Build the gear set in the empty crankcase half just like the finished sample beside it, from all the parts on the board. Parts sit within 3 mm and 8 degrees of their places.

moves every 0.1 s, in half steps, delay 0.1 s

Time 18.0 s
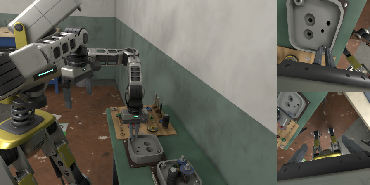C524 R454586423500600500463500407110e432541355 L503646456500600500403500478016e494572525

L500500500
L498494500
L500478502
L501464502
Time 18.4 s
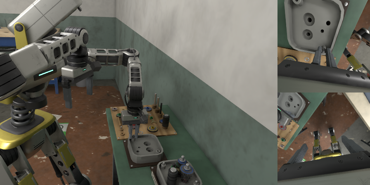C524 R454586423500600500463500407110e432541355 L503646456500600500403500478015e494572525

L502472500
hold
hold
L500502500500500500484
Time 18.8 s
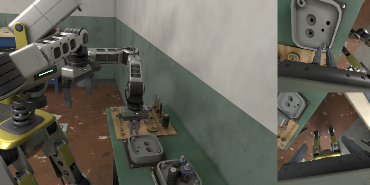C524 R454586423500600500463500407110e432541355 L503641456500600500403500477015e494570526

hold
hold
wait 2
L500508500
L500518500
